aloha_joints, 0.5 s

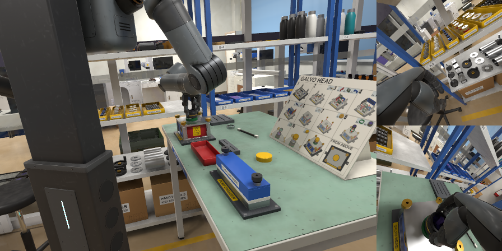R joints -3 33 -40 113 -11 -71 68, 466 -187 127, 0 1 -100, 96 -29 -1, 47, tips 16 14 124, 26 77 125, 6 77 125, -14 42 57. L joints -39 49 -24 121 -19 -59 96, 300 375 88, 0 -1 -100, -71 -70 1, 12, tips 16 -32 123, 25 -61 124, 6 -61 125, -13 -40 67. Torso joints 860. Base. Camera -589 -522 377, 91 31 -28, 30 -95 -8
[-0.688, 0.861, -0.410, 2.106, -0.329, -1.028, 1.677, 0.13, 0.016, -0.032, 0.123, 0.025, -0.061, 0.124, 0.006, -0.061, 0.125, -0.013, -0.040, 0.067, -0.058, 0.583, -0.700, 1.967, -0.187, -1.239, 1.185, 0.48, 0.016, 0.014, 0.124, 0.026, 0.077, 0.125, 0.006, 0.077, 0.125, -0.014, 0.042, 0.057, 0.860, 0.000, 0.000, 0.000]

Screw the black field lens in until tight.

[-0.688, 0.859, -0.412, 2.105, -0.332, -1.029, 1.678, 0.13, 0.016, -0.032, 0.123, 0.025, -0.061, 0.124, 0.006, -0.061, 0.124, -0.013, -0.040, 0.067, 0.049, 0.192, -0.632, 1.698, -0.450, -1.778, 1.753, 0.33, 0.019, 0.034, 0.120, 0.025, 0.069, 0.123, 0.006, 0.070, 0.122, -0.013, 0.042, 0.057, 0.861, 0.000, 0.000, 0.000]
